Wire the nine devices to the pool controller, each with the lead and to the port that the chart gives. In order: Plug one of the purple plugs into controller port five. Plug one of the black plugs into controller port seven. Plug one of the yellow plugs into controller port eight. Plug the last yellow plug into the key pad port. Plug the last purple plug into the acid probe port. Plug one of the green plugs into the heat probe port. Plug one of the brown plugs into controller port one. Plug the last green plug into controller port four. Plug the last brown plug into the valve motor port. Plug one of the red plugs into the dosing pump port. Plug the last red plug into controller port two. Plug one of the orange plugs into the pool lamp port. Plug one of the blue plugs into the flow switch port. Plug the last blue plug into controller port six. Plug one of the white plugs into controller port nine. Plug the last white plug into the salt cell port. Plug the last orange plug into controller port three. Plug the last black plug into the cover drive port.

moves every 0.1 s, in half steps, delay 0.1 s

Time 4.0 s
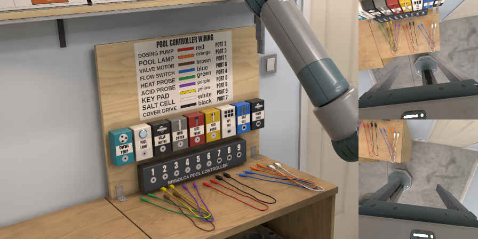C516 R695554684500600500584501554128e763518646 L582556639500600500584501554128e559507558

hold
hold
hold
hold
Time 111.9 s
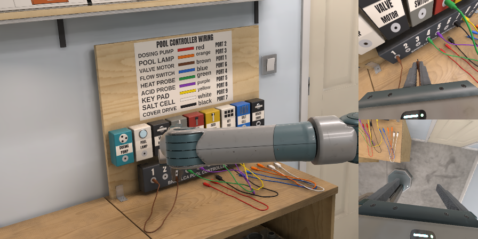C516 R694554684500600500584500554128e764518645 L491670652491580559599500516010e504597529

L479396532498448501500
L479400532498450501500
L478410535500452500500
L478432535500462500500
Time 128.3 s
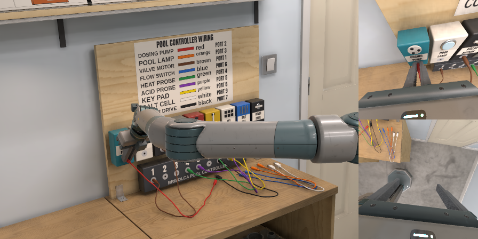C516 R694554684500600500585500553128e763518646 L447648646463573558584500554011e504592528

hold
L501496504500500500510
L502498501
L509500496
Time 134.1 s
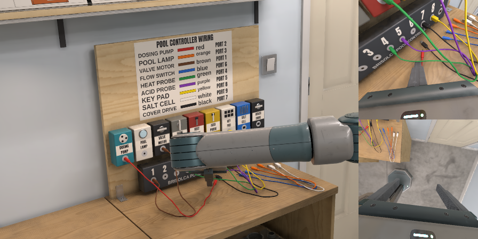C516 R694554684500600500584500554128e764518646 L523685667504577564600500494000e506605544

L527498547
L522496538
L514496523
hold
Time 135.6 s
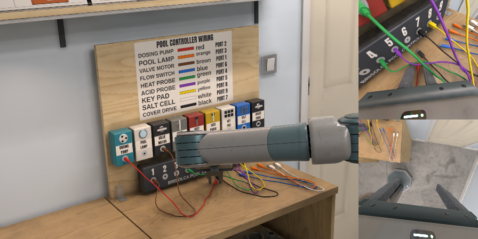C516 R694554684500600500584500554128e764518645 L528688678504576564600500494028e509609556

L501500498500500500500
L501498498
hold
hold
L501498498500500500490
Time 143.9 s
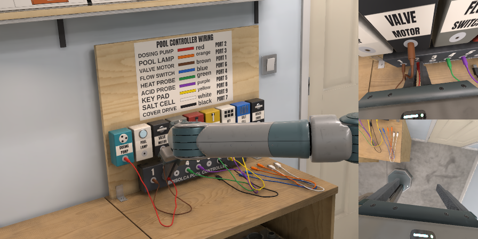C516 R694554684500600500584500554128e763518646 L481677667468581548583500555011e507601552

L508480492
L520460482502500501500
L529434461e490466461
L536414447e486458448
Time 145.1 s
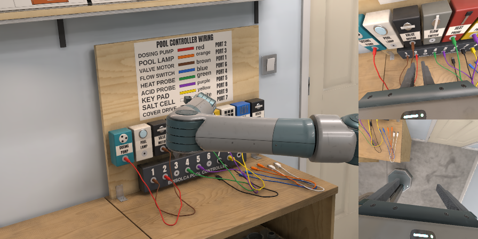C516 R694554684500600500584500554128e763519645 L499646652466580549582500557021e505586537

L633502560492494494500
L635506566492494494500
L635508566492494494500
L635506566492492494500e545490635
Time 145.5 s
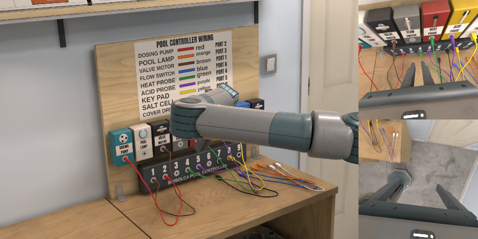C516 R694554684500600500584500554128e763518646 L520646661467583544580500559021e509584556

L635508566493492496500e554488635
L635506566493492496500e561486633
L635508566495494495500e569494631
L634508564494494493500e573496624
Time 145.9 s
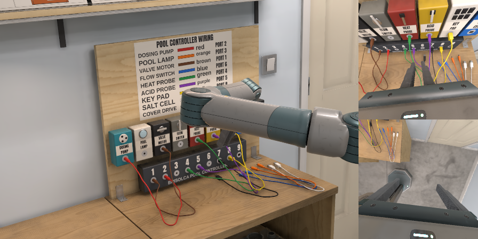C516 R694554684500600500584500554128e763518645 L538648671468586540578500563021e515582572

L635508566494494493500
L634506564494494493500
L635506566494494493500
L631508565495494495500e598508607
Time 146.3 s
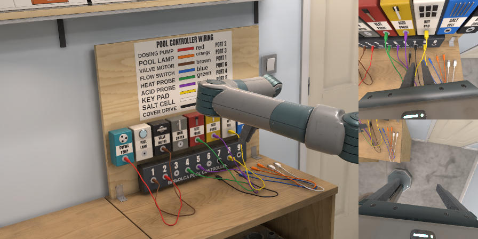C516 R694554684500600500584500554128e764518645 L559649682469588536576500565021e527581592

L616524565495494495500e600516600
L594538560497494495500
L556552548497496497500
L521552534
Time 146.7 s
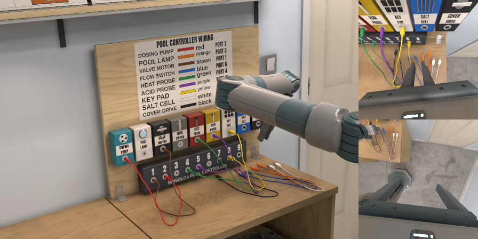C516 R695554684500600500584500554128e763518645 L580654694470590531573500568021e545585610

L498536517
L495520505
hold
hold
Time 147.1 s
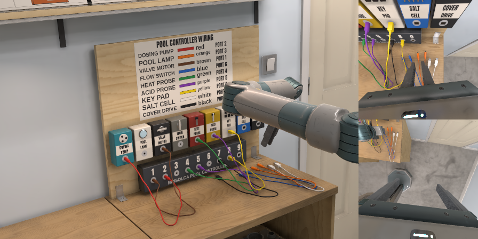C516 R694554684500600500584500554128e763518645 L581660697471591530573500569021e547588612

L499498498
hold
hold
hold
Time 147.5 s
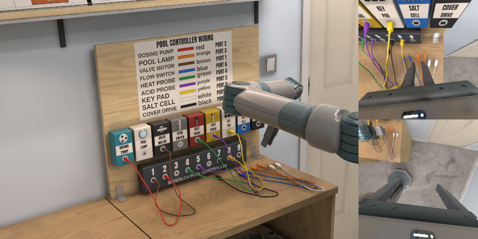C516 R695554684500600500584500554128e764518645 L581660698471591531573500569021e547588612

L497498497
L497498497
hold
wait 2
L492516502
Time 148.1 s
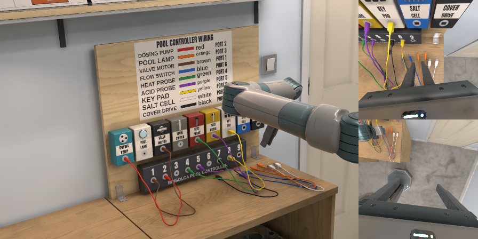C516 R695554684500600500584500554128e763518645 L581660698471591531573500569021e546588612

L486534510500502500500
L478562518
L474580525e508550506
L471590530e513558509
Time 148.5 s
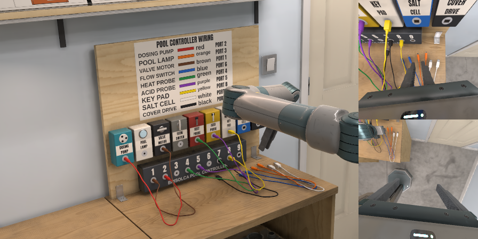C516 R695554684500600500584500554128e763518645 L579666699471591530573500568021e546591612

L471592530e515558509
L474582525502500499500e515554509
L478566520
L487542512
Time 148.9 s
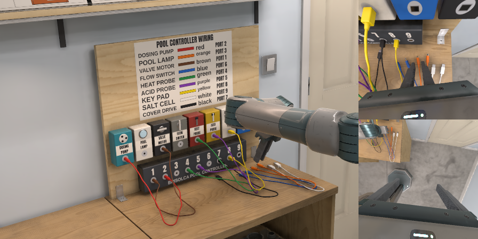C516 R694554684500600500584500554128e763518645 L574681705471591530573500568021e549602614

L493520506
hold
hold
hold
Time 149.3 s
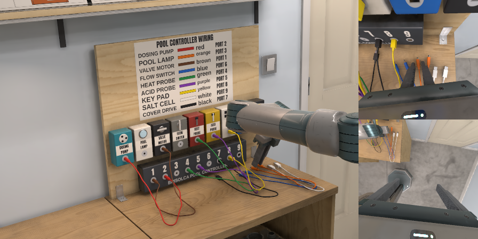C516 R695554684500600500584500554128e764518645 L573684706471591531573500568021e549604614

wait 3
L501496498
hold
hold
L496510501
L493522504
L491530506
L491526506
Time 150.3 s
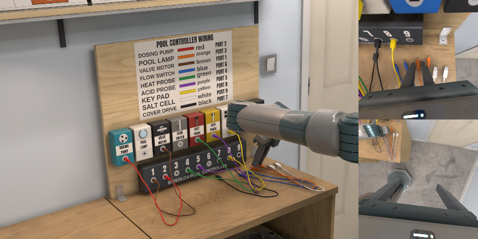C516 R695554684500600500584500554128e763518645 L573685706471591531573500568021e550604614

hold
hold
hold
hold
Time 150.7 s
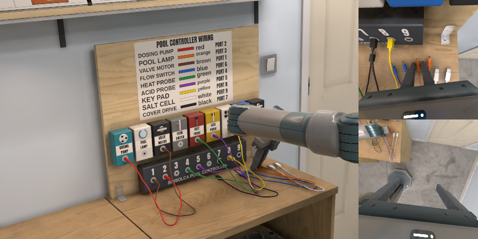C516 R694554684500600500584500554128e763518645 L572689707471591531573500568021e550607614

L499500498500500500479
hold
hold
hold
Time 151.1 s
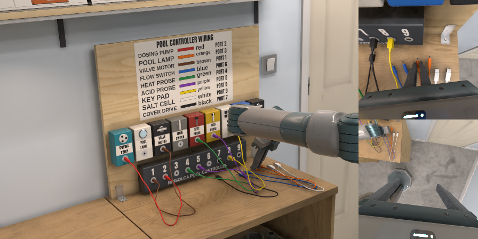C516 R695554684500600500584500554128e763518645 L572689707471591531573500568010e551607614

L500490494
L501474487500502500500
L502454477500504500500
L505432464500506500500e468456479
L508420450500508500500e460446473
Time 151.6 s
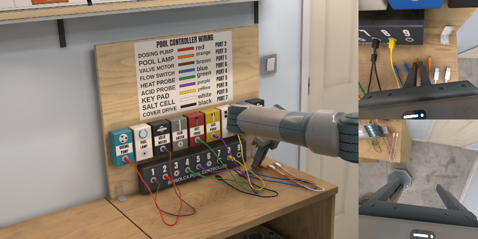C516 R695554684500600500584500554128e764518645 L572685706471591531574500567010e548604613

L511414437500510500500e452440465
L513422422500514500500e445448456
Re493502504 L512428410500516500500e441450449
L508436397498518499500
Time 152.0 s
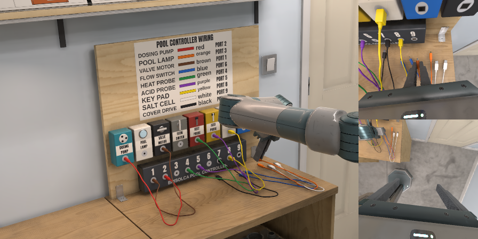C516 R695554684500600500584500554128e764518645 L573674698473590533577500563010e542597608

L504446387498520499500
L498458383498520499500
L489472379498518501500
L483484378498516501500e432484414
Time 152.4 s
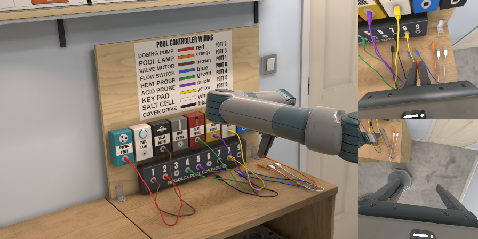C516 R694554684500600500584500554128e764518645 L574664679477590537584500554010e528589594

L479492377498516501500e436490411
L472498377498516499500e438492404
R499498496 L468502378498514499500e438498398
L461508380498512499500e444504395
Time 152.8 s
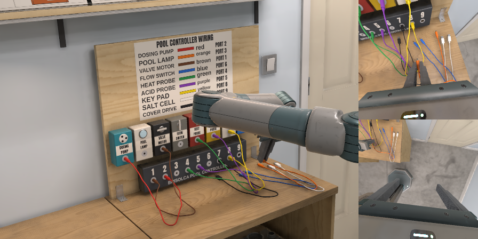C516 R694554684500600500584500554128e764518646 L572663663480590538588500547010e521588584

L453512384e447510390
L444516388500506500500e451516383
L439520394500502500500e454518378
L434522395e458514370
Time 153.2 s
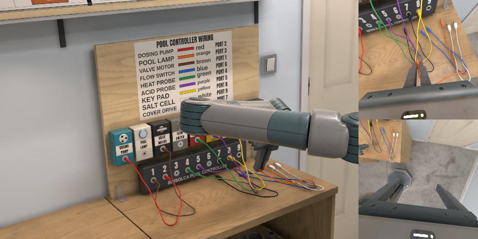C516 R694554684500600500584500554128e763518645 L564665643482590539591500542010e510590561

L432526398
L429524401
L425522404
L418516408
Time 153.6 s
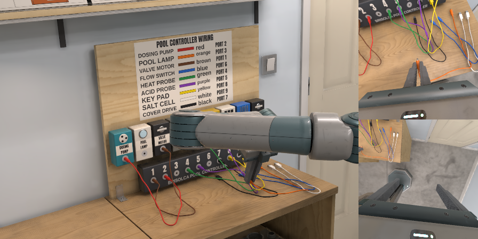C516 R694554684500600500584500554128e763518646 L554668629483590539591500542010e506592545

L411512413
L405508419e503506351
Re499496504 L402506424e511502359
L400504427
